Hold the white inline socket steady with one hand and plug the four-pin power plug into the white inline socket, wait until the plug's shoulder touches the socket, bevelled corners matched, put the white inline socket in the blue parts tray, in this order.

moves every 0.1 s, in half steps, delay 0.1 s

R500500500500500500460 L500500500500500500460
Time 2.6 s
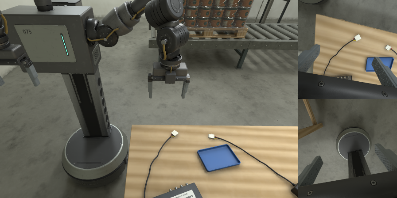C539 R391581367500600500400500499110e329496378 L517597373500600500600500501110e527506431

R509504499501498497460 L503502501500504500460
R525512499502496492460 L505504501500510500460
R550528498503492482460 L513510499500522500460
R577542497504488475460 L522516499500534500460
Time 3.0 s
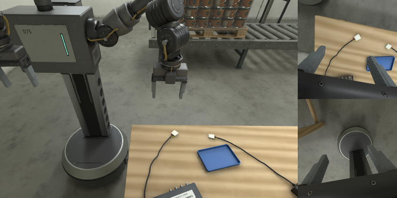C539 R394583367504600501400504497076e330497377 L518597373500600500600500496081e527506432

R597550499506484466460 L527522498500544500462
R608550499506484462472 L530524499500550500500
R609546504505488460500 L532524500500550500500
R606540507505490458500 L531522501500550500500
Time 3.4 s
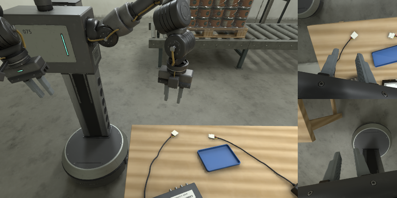C539 R414592366526596506404527487026e333508368 L524602373500600500594500465036e529508431

R589530510505492465500 L528522500499550498500
R564520507504494475500 L528520500499548498500
R539510503502498483500 L523516500500538500500
R515504503 L517512502500526500500
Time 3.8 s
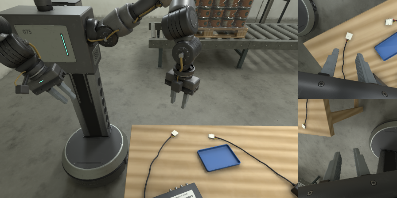C539 R431598368546588511413547484026e337523360 L530607373500600500575500434036e530511430

L507506500500516500500
hold
hold
L500500500
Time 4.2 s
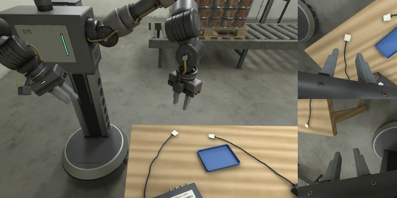C539 R431598368547587511414549484026e337523360 L531608373500600500570500429036e531511430

hold
R500502500
R500510500e501506502 L500508500e498506501
R500522500e501520502 L498522501e498520501
R500536500e501536502 L500538500e500536500
R500550500e502548499 L500550500e502548499
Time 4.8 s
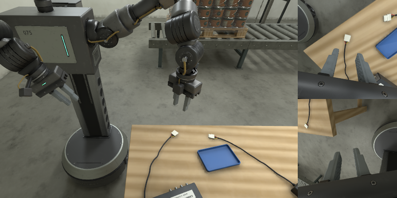C539 R431602368547587511414548484026e337527360 L531611373500600500570500429036e531515430

R500558500e501552497 L500556500e503552498
R500552500e502548499 L500552500e502548499
R498546501e500546500 L500546500e502546499
R498542501e500544500 L498542501e500544500
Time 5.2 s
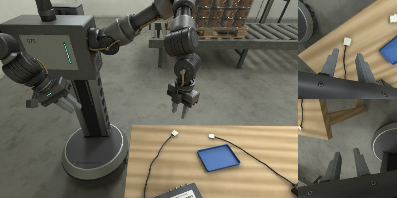C539 R431613368547587511414548484026e337537360 L531622373500600500570500429036e531525429

R498542501e500544500 L498540501e499542503
R500542500e500544500 L500542500e500544500
R500542500e500542500 L500542500e500544500
R500542500e500542500 L500542500e500542500
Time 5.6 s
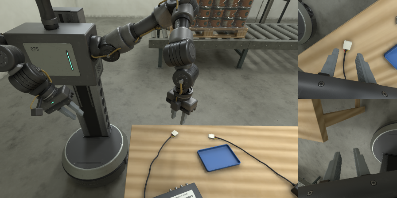C539 R431621368547587511414548484026e337546360 L531630373500600500570500429036e531534429

R500534500e499536503 L500534500e497538502
R498520501e498526504 L500522500e495528503
hold
L498498501
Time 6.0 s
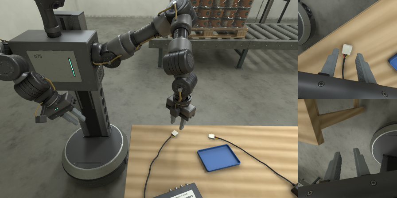C539 R431627368547587511414548484026e337551360 L531636373500600500570500429036e531540430

R500500500
hold
hold
L500512500
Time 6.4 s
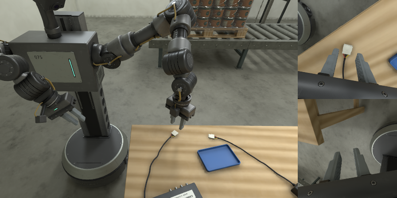C539 R431627368547587511414548484026e337552360 L531636373500600500570500429036e530539430

L500522500
L500536500
L499544498499500498500
L500544500
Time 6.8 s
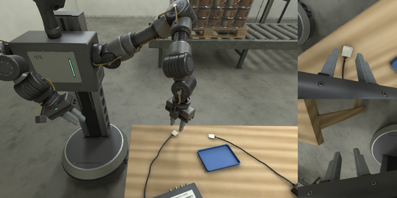C539 R431627368547587511414549484026e337552360 L531640373500600500570500429036e531542429

L500534500
L500524500
L500516500
L500508500
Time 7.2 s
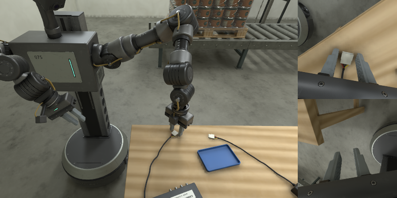C539 R431627368547587511414548484026e337552360 L532648373500600500570500429036e534547426

hold
L499500498500500500464
hold
hold
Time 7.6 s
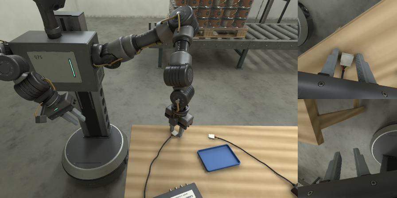C539 R431627368547587511414548484026e337552360 L532649373500600500570500429036e534547426

L500500500
hold
hold
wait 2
R518504503500500493500 L496492500
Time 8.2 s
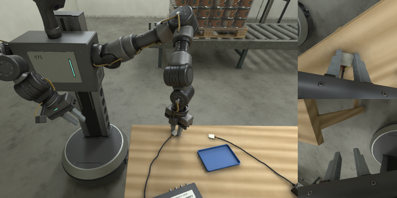C539 R431627368547587511414548484026e337552360 L531649373500600500570500429023e534547426

R540506505504500484500 L490484499
R572510509508502470500 L484468496
R598510510508506458500 L474458495503502501500
R614508512510510450500 L458454492506504503500
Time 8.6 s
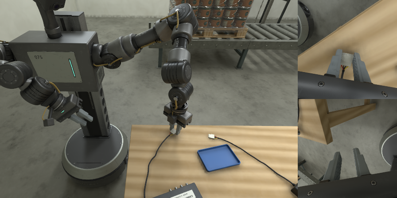C539 R444629369563577513424564488026e339562356 L528643372500600500570500429023e532543427

R614502509513514446500 L446456490510506506500
R609494504514518445500 L434462490516508507500
R598488498517522446500 L426464488518512508500
R584484490519528449500e522604499 L423466487519512509500
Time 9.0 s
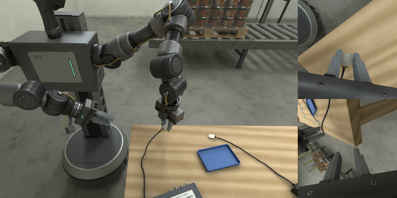C539 R467628370587548511451587502026e345585353 L516635370497599510566509425023e524535419

R573484483520532451500e526578505 L421466488519512509500
R561484481522534455500e529566511 L425468491519512509500e463484450
R547486477521534460500e530562512 L432470491517510509500e479498452
R529490478517528469500e526544513 L448478491513508506500e488504463
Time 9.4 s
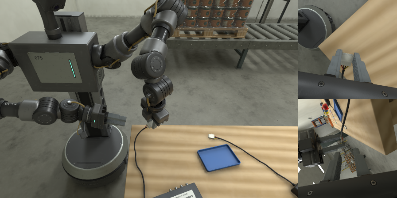C539 R479625367598519495483596523026e351599355 L501628368493597523558523422023e516532409

R516498484512518481500e517532509 L465488495510506506500e490508476
R507498491506510490500e507518505 L482492497
R503500498502504496500 L493496500
hold
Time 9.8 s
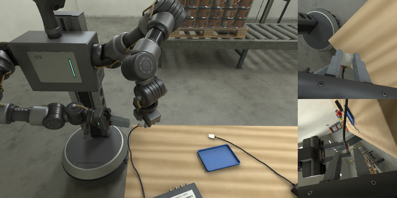C539 R482625364599511487493595530026e353603356 L496626367491596528556528422023e515533405

hold
hold
R508500498
R521500497
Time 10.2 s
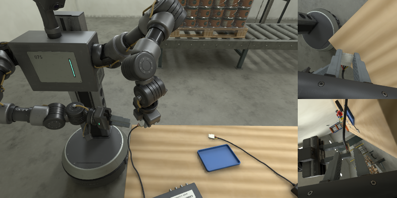C539 R482625364599511487493595530026e354603356 L496627367491596528556528422023e515533405

R536500495
R545502494
R541504495
R532504495
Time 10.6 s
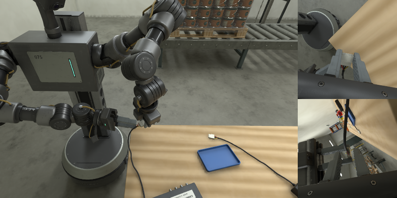C539 R490626363599511487493595530026e361604359 L496627367491596528556528422023e515533405

R520502498
R512500497
hold
R502500499
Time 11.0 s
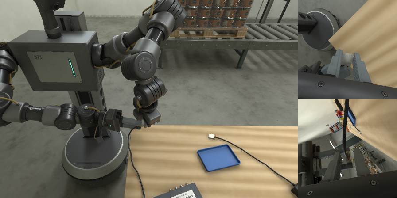C539 R494626363599511487493595530026e364604361 L496626367491596528556528422023e515533405

hold
R500500500500502500474
hold
hold
hold
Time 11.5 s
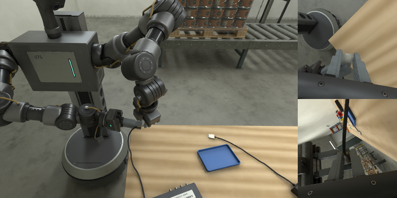C539 R494626363598511486493595530008e364605361 L496626367491596528556528422023e515533405

hold
hold
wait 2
L500500500500500500515
L500500500500500500513
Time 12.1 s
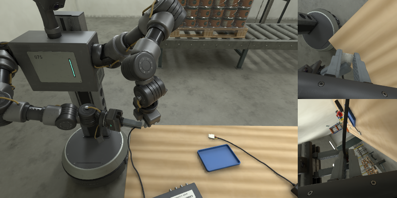C539 R494626363598511486493595530008e364604361 L496626367491596528556528422023e515533405

hold
R498500501
L502496503
L509490507
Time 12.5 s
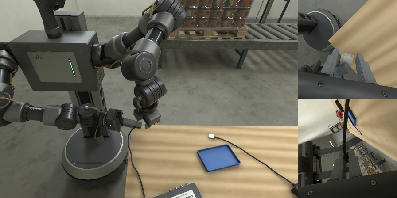C539 R494626363598511486493595530008e364605361 L496626367491596528556528422036e515533405

L525486511497502499500
L545484513496508500500
L567492512494516501500
L587504507491526501500
